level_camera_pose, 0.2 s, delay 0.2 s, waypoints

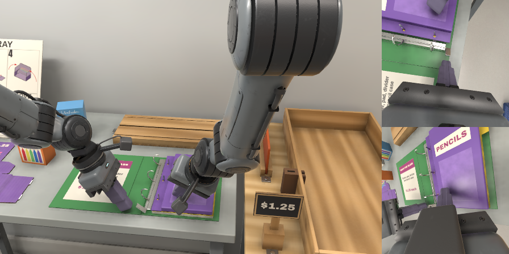R -30 561 660, -36 79 50, 88 47 -10, 0. L -154 582 636, 46 88 -5, -12 0 -99, 0. Base. Camera 1386, 0 51 86, 100 0 0
R493640415464579550588547490000 L462646409546588495488500401000 B500500500

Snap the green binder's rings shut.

R493641415464579550588547490002 L462646409546589495488500401000 B500499500
